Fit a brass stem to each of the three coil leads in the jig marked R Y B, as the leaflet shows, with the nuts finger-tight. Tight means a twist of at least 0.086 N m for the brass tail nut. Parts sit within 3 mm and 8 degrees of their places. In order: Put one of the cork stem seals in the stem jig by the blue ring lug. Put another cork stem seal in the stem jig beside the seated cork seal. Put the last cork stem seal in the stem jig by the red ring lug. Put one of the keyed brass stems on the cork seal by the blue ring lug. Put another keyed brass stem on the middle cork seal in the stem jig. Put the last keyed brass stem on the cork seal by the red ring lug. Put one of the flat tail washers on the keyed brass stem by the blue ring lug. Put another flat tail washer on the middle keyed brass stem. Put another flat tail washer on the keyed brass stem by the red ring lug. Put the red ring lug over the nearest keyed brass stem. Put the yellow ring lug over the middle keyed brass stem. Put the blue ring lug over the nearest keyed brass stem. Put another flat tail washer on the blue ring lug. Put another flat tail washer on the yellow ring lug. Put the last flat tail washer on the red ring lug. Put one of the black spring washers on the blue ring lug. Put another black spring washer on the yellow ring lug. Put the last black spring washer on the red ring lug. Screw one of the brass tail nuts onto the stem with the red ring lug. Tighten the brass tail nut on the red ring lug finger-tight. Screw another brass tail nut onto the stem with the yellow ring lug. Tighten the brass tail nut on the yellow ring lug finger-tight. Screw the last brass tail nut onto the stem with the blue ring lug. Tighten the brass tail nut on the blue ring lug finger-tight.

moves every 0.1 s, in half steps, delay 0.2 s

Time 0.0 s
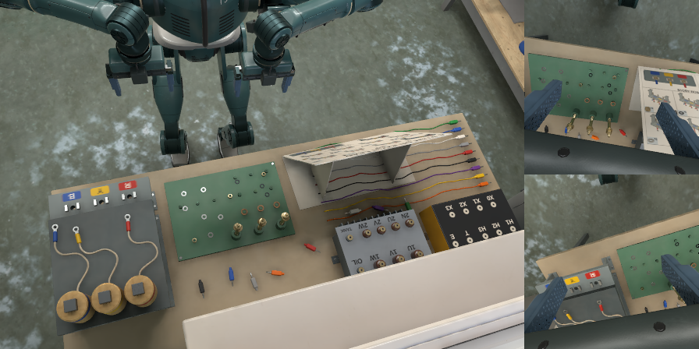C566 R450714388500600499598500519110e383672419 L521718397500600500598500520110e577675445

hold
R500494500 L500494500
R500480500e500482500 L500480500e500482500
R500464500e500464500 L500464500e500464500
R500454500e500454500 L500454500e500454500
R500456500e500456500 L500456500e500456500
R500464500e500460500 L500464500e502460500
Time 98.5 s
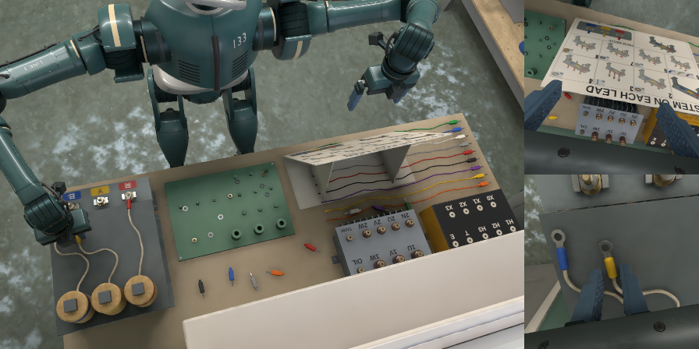C566 R408772311500600500592500538020e366705372 L588707386500600500596500527110e614684448

R500516500
R500510500
hold
hold
R500502500500500500486
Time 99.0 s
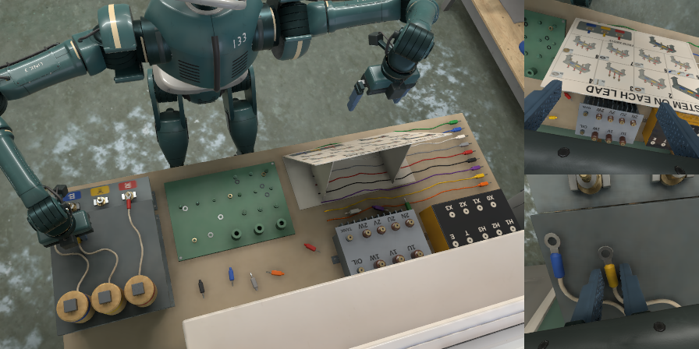C566 R408776311500600500592500539020e366706371 L588707386500600500596500527110e614684448

hold
hold
hold
R500498500
R500484502
R503466506500502498500
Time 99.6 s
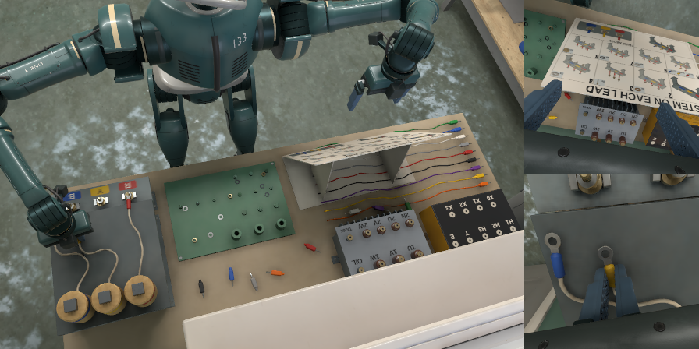C566 R408776311500600500592501539009e366706371 L588707386500600500596500527110e614684448

R512456523500504500500
R522456542500508500500
R535466563500512500500
R540484576502514500500
R537504571502512500500
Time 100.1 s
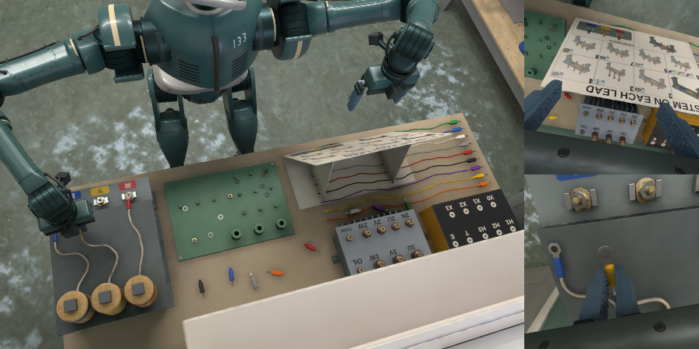C566 R411766317500600499594500535009e364705374 L588707386500600500596500527110e614684448

R530520555500510500500
R518526534
R508524515502502500500
R501516506
R500506502
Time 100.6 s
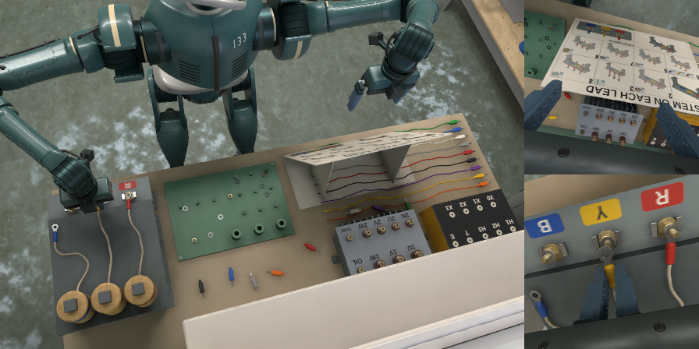C566 R419769331500600499596500527009e362707379 L588707386500600500596500527110e614684448

hold
hold
R500502502
R500506502
R500508502
R500508500
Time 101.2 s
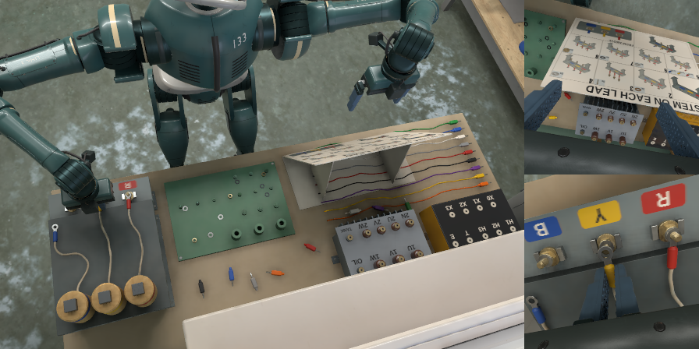C566 R419771332500600500596500527009e362707379 L588707386500600500596500527110e614684448

R500510500
R500512500
R500512500
R500512502
R500510502
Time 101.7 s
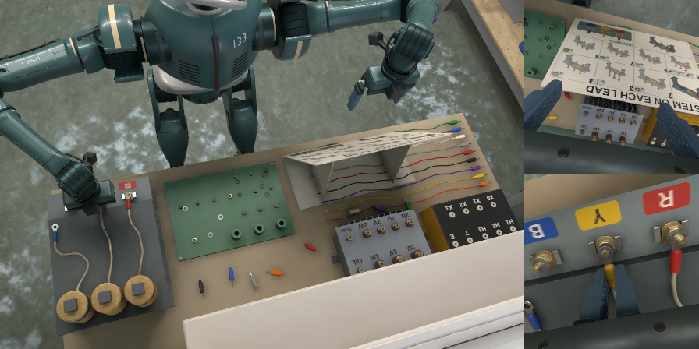C566 R419774331500600500596500527009e362707378 L588707386500600500596500527110e614684448

hold
R500502500
hold
hold
hold
R500500502500500500511
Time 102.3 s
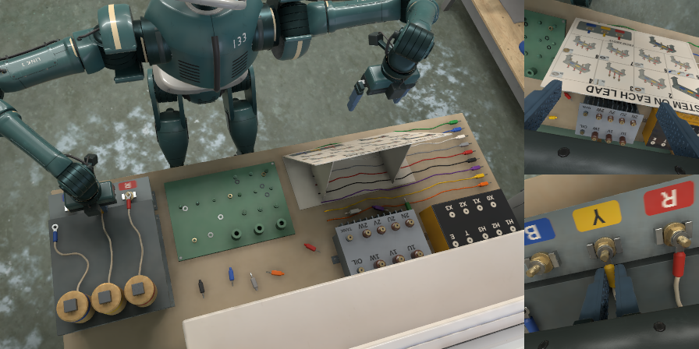C566 R419775332500600500596500527009e362708378 L588707386500600500596500527110e614684448

hold
hold
hold
R498490498
R498474498
R491460491
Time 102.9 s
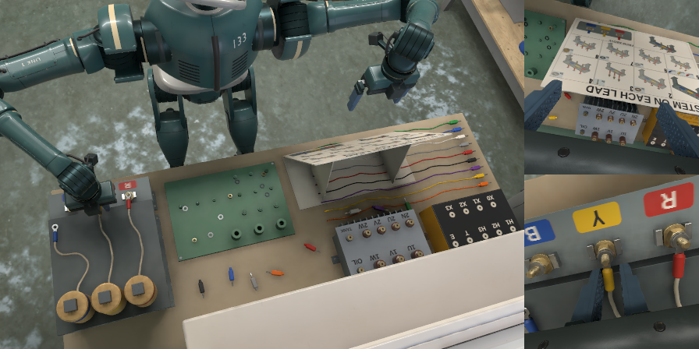C566 R419775332500600500596500527020e362708378 L588707386500600500596500527110e614684448

R476452480500502500500
R456454462500504500500
R436464448500506500500
R425480439500506500500
R421496438500506500500
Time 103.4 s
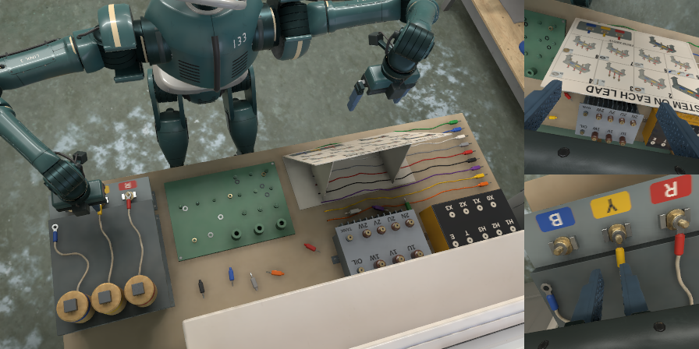C566 R414766327500600500597500526020e361707380 L588707386500600500596500527110e614684448

R430512445500506500500
R447526457e505494491 Le500500502
R467534473498502502500
R485530488498502502500
R496522496
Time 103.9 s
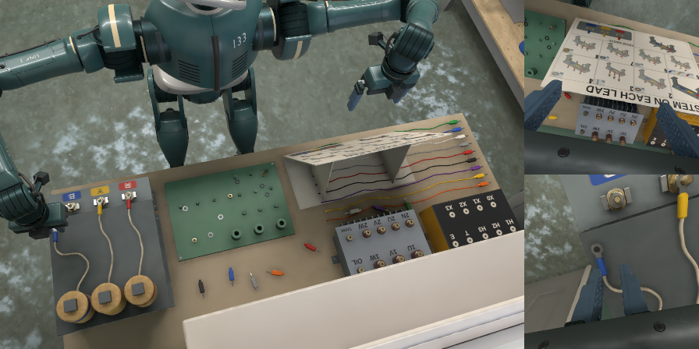C566 R396766313501600501598499521020e361706379 L588707386500600500596500527110e614684448

R500510500
hold
R500500500
hold
R500506500
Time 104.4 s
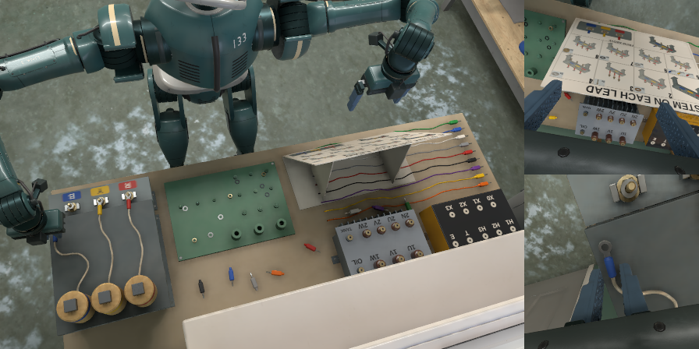C566 R394770312500600500598500520020e362706379 L588707386500600500596500527110e614684448

R498514500
R498522498
R498522498
R500518500
R500512500
R500506500
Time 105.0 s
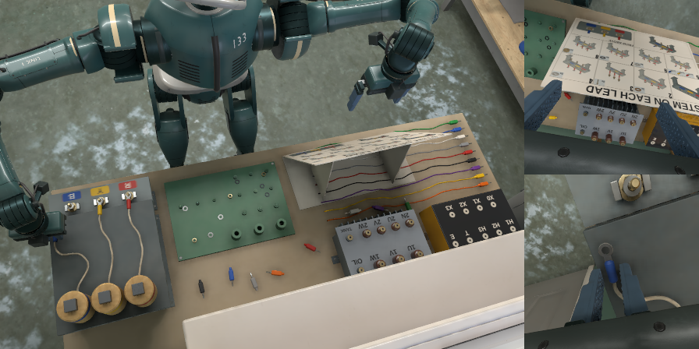C566 R393774311500600500598500520020e362707378 L588707386500600500596500527110e614684448

hold
R500502500500500500486
hold
hold
hold
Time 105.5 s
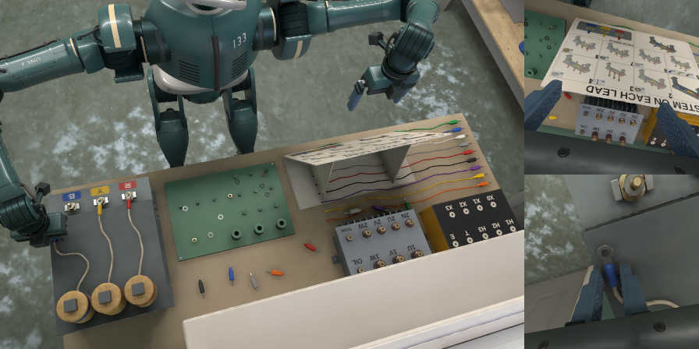C566 R393776311500600500598500520016e362707378 L588707386500600500596500527110e614684448

R500500500
R500488502
R502472504
R508462517500496500500
R516460535500494500500
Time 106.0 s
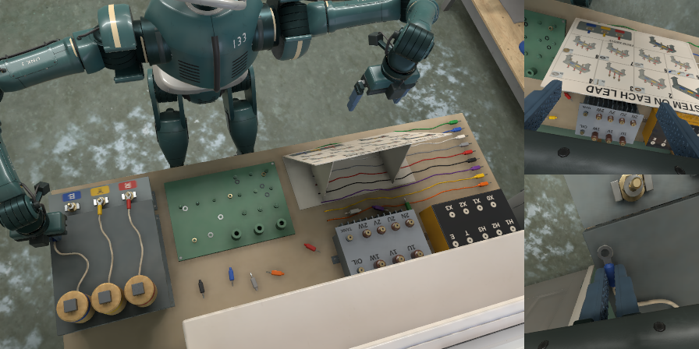C566 R393774312500600500598500520009e362707378 L588707386500600500596500527110e614684448

R525468550500494500500
R528482557500494500500
R525502552502494500500
R520514538502494498500
R510520521
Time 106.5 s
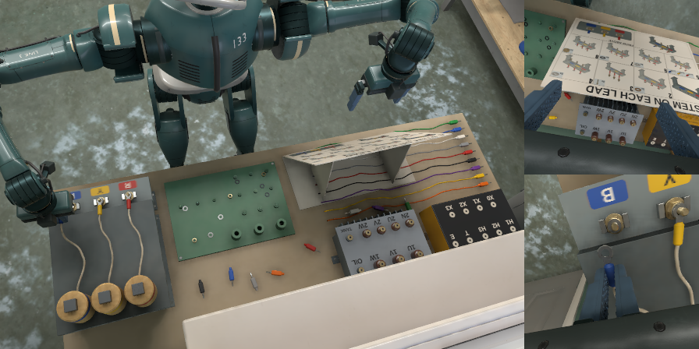C566 R399766323499600499597501525009e359707385 L588707386500600500596500527110e614684448

R503520510
R500514504
hold
R500500500
hold
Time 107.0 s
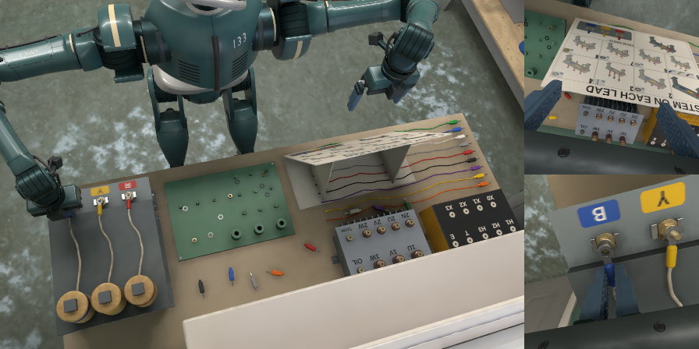C566 R401771326500600500596500527009e358708387 L588707386500600500596500527110e614684448

hold
R500502500
R498506500
R498508502
R500508502
R500510500
R500512500
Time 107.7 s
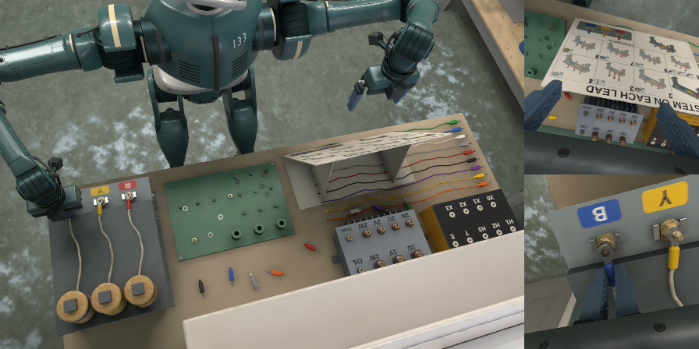C566 R401772326500600500596500527009e358708387 L588707386500600500596500527110e614684448

R500514502
R500512502
R500508500
R500506500
hold
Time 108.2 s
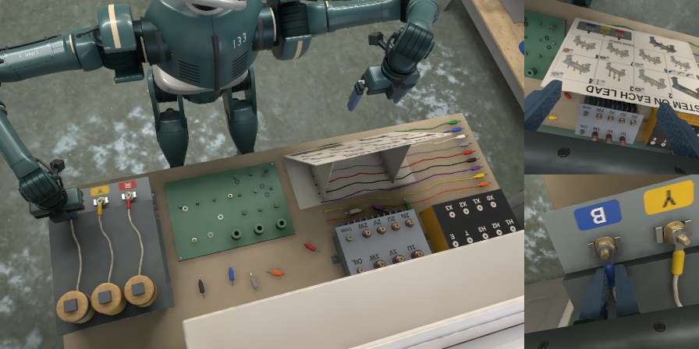C566 R401775326500600500596500527009e358709387 L588707386500600500596500527110e614684448

hold
hold
R500500500500500500511
hold
hold
hold
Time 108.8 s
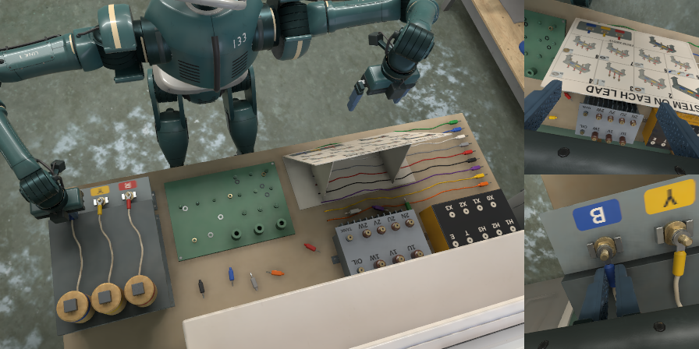C566 R401776326500600500596500527014e358709387 L588707386500600500596500527110e614684448

R500490500
R500474500
R514462499500500500506
R536458500
R564464497500504500500
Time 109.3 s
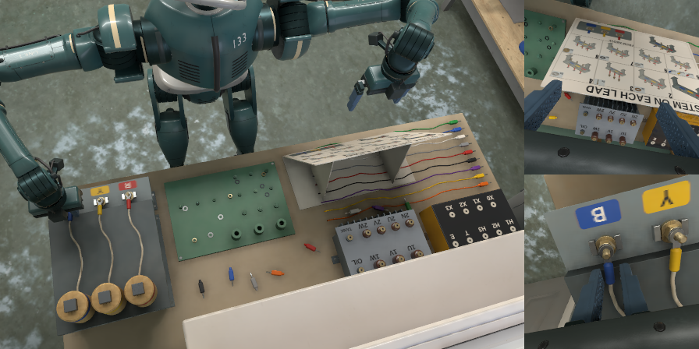C566 R401772326500600500596500527020e358708387 L588707386500600500596500527110e614684448

R586476497500506500500
R600486498500506500500e539478432
R606494497500506500500e545474427
R608502497500506500500
R606510497502506500500
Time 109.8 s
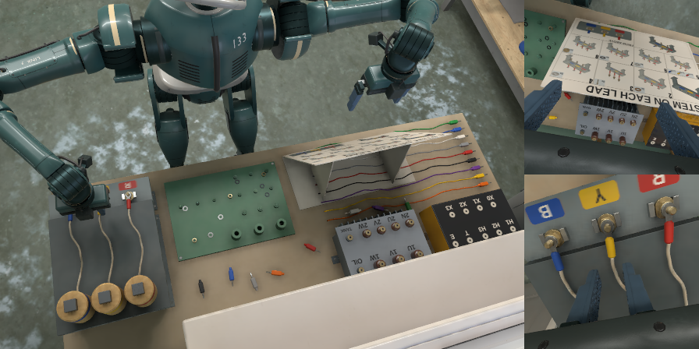C566 R422765326500600500597500523026e363705376 L588707386500600500596500527110e614684448

R606512497
R606516497500504500500
R604520497500506498500e580496435
R604526497500506498500e584496441
R602530497500506498500
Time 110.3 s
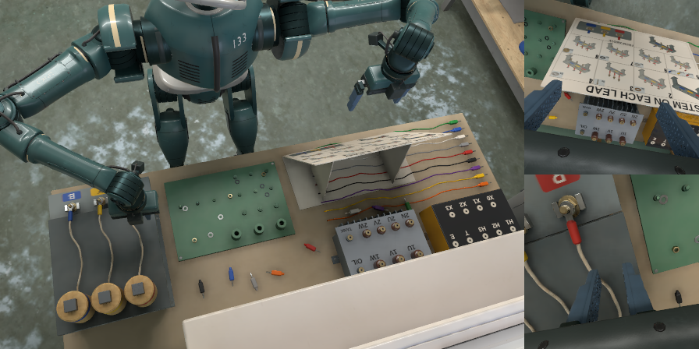C566 R450768325499600500598501518026e381702356 L588707386500600500596500527110e614684448

R600536498500506500500
R598542496500506500500
R594548496500504498500
R586558497498504498500
R576568498498504498500
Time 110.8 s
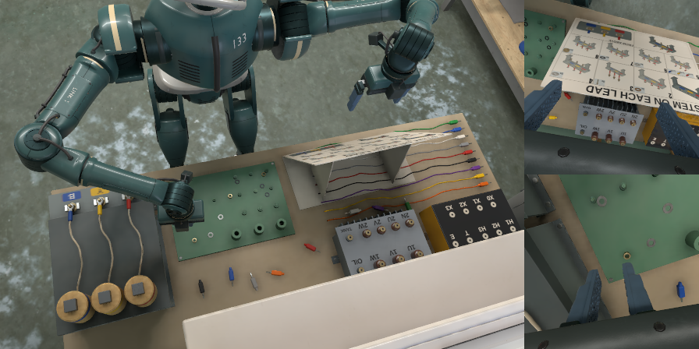C566 R477777324499600501599501512026e405704342 L588707386500600500596500527110e614684448

R558574498
R534572499500502500500
R514560499
R504540500
R502524500
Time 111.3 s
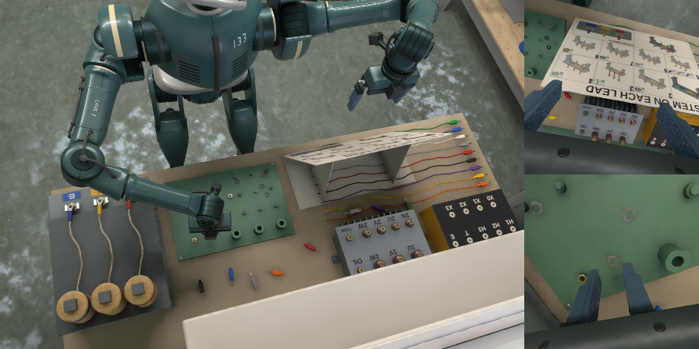C566 R493795324499600501600501510026e423714338 L588707386500600500596500527110e614684448

hold
R498502498
hold
hold
hold
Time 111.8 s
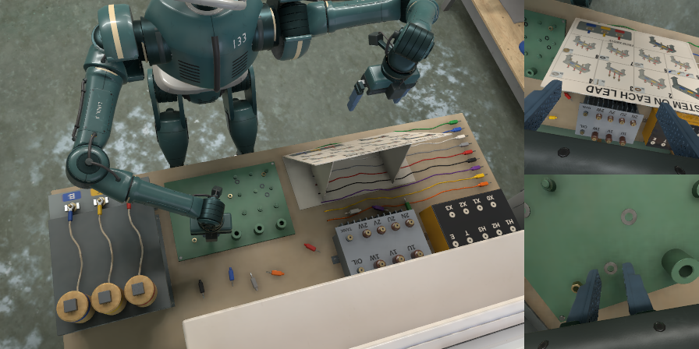C566 R493800324500600500600500510026e425718338 L588707386500600500596500527110e614684448

R500508500
R498516500
R498520500
R500516500
R500510500
R500506500
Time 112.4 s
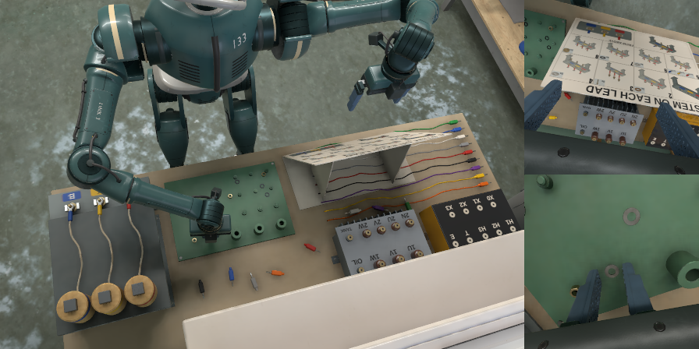C566 R492803323500600500600500510026e425719339 L588707386500600500596500527110e614684448

hold
R500502500500500498486
hold
hold
hold
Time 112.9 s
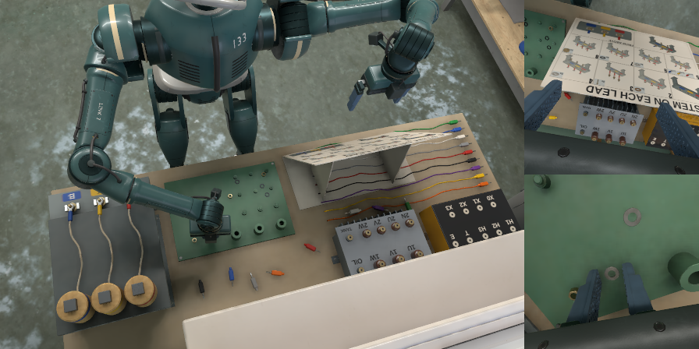C566 R492804323500600500600500510022e425720339 L588707386500600500596500527110e614684448

R502500502
R500484500
R496462500500500500496
R484436500e474460499
R468422503e462446500
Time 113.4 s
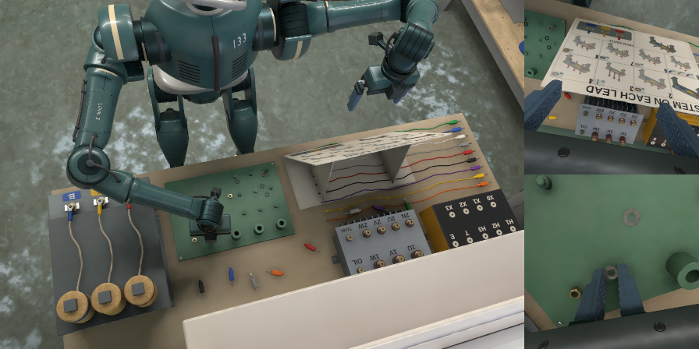C566 R493801323500600500599500510015e425719339 L588707386500600500596500527110e614684448

R444418504e438446506
R426426508
R414432507
R406440508
R402450508
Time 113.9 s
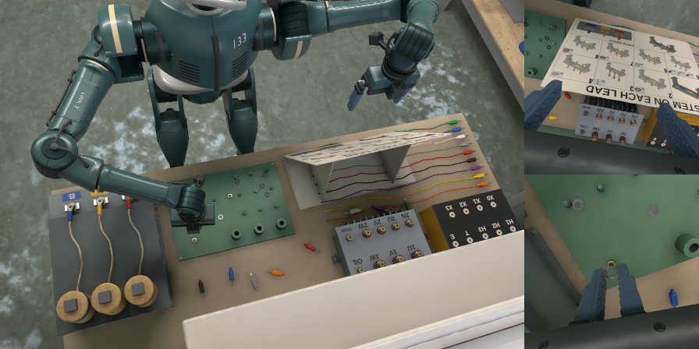C566 R480782325501600499600499510015e411707340 L588707386500600500596500527110e614684448

R400456508
R399462510
R395464511500500502500
R394468509
R394472509
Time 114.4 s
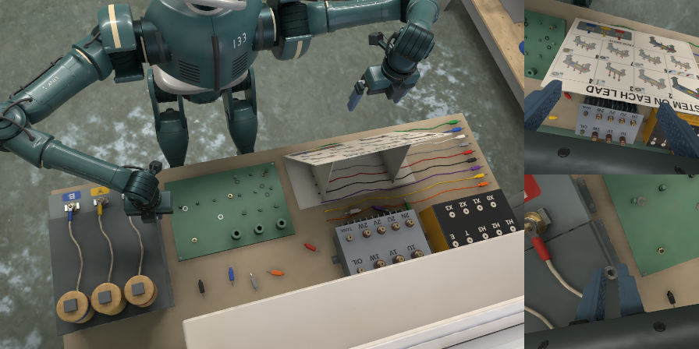C566 R453769327501600500600499510015e386702352 L588707386500600500596500527110e614684448

R394476509
R392480509
R390486509
R390492509
R396500509
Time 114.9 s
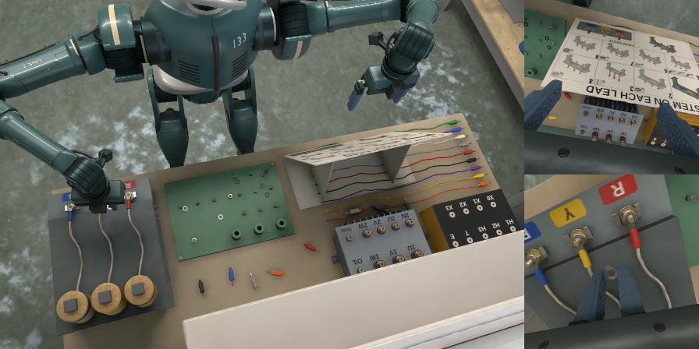C566 R425762330501600500600499510015e366704372 L588707386500600500596500527110e614684448

R406508508
R426522506
R450532503
R476534502
R494530501
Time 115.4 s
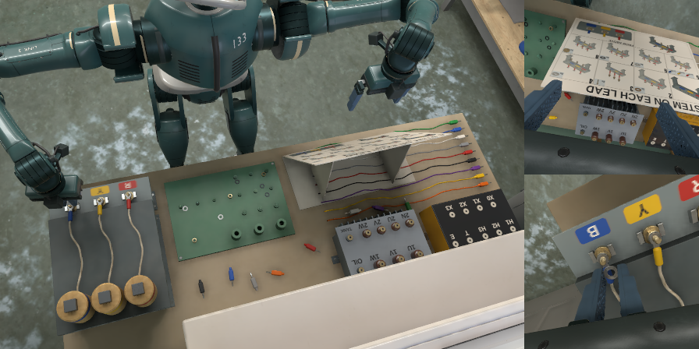C566 R401765332500600500600500510015e356709391 L588707386500600500596500527110e614684448

R500518500
hold
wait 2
R502502498
R504504496
R502506498
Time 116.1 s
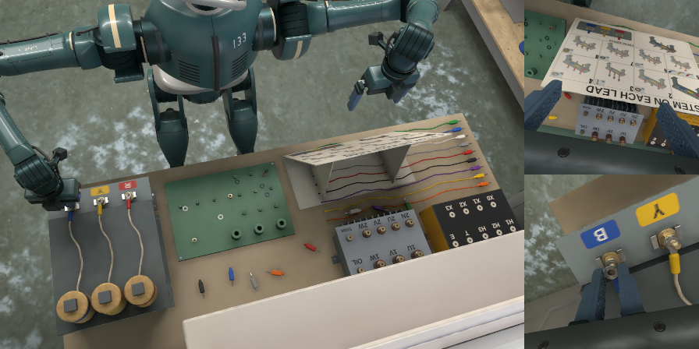C566 R399770332500600500600500510015e356709393 L588707386500600500596500527110e614684448

R500506500
R500508500
R500512500
R500512500
R500512502
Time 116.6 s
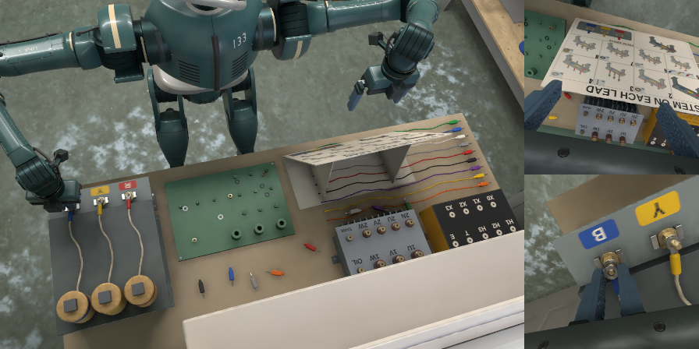C566 R399772332500600500600500510015e356709392 L588707386500600500596500527110e614684448

R500508502
R500504500
R500502500
hold
hold
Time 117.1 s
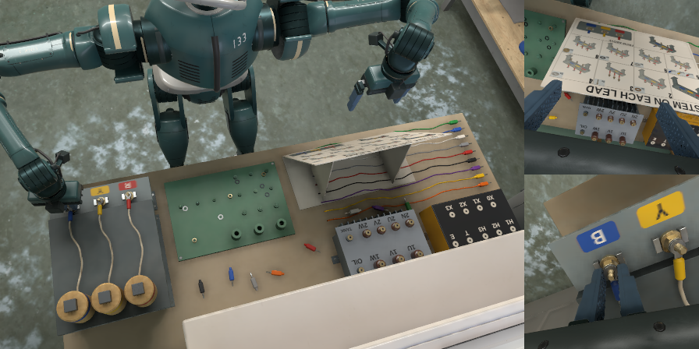C566 R399774332500600500600500510015e356709392 L588707386500600500596500527110e614684448

R500502500500500500511
hold
hold
hold
R500490500
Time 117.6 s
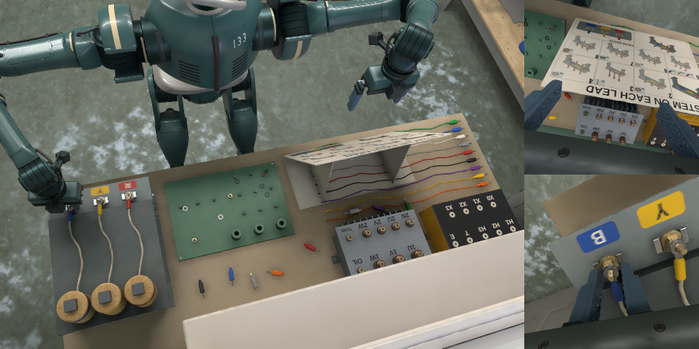C566 R399774332500600500600500510026e356709392 L588707386500600500596500527110e614684448

R500474500
R510460501
R524454502
R549458503
R575470504
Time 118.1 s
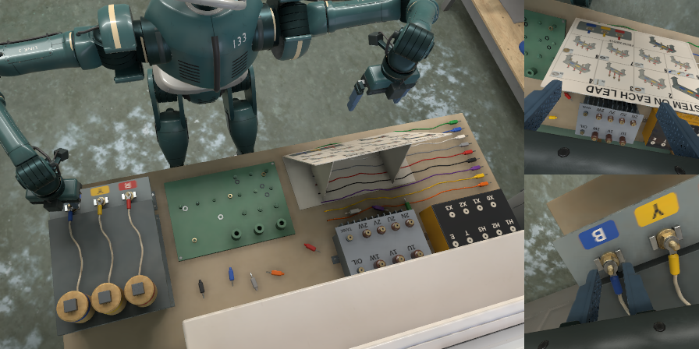C566 R401768332500600500600500510026e356709392 L588707386500600500596500527110e614684448

R593486504e526480437 Le500500502
R601498506e535474428
R603506505
R603514507
R603518507
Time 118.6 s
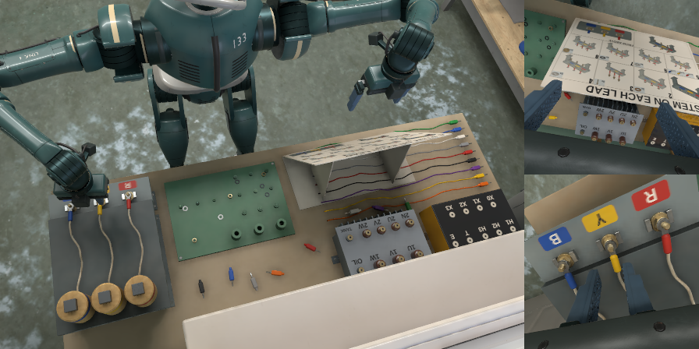C566 R420763333500600500600500510026e362705379 L588707386500600500596500527110e614684449

R601520508
R601524506
R601528506e577490430
R599532506
R597534506
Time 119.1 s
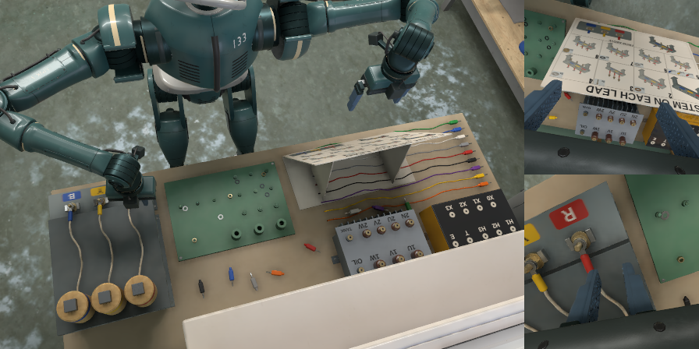C566 R447768335500600500600500510026e378702359 L588707386500600500596500527110e614684448

R597536506
R597538506
R593542506
R591548505
R587552505
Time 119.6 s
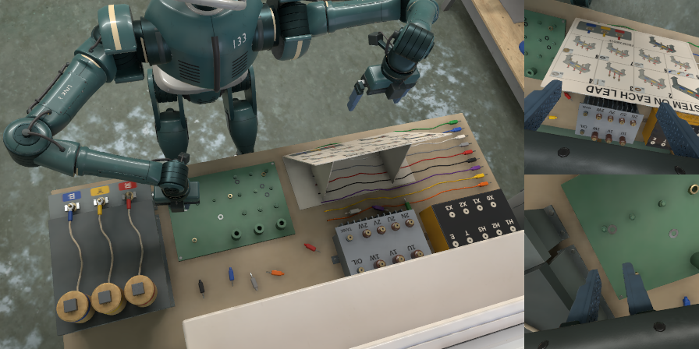C566 R474777336499600500600501510026e402704343 L588707386500600500596500527110e614684448

R581556504e585530485
R569560503
R549558503
R526550501
R510536499
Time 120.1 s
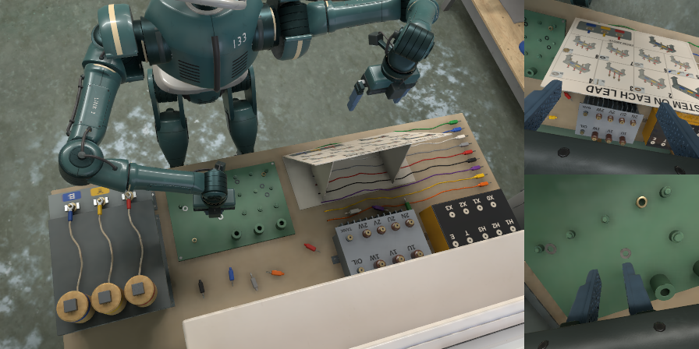C566 R496791338500600500600500510026e425712338 L588707386500600500596500527110e614684449

R504522500
hold
hold
hold
R498500498502500500500
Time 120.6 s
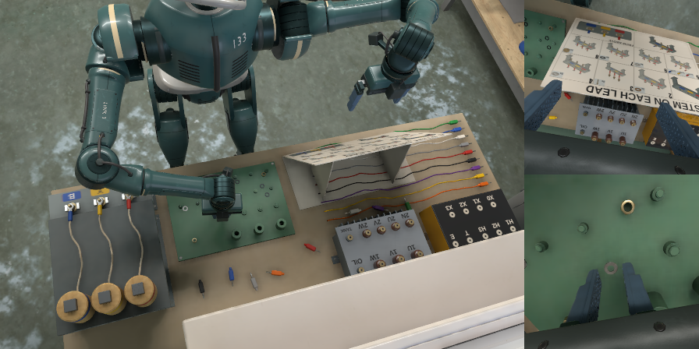C566 R500800338500600500600500510026e430717338 L588707386500600500596500527110e614684449

hold
R498508500
R500516500
R500520498
R500516498
